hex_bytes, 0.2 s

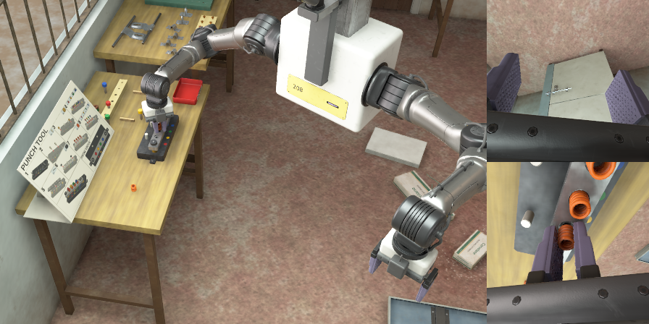R -257 1349 1553, 0 100 -1, 94 0 35, 16. L 332 991 694, 0 100 0, 78 0 -62, 94. Base. Camera 1428, 2 70 72, 100 -2 0

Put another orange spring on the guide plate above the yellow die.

7FD801831800800800FFF800800800800800800000800800800
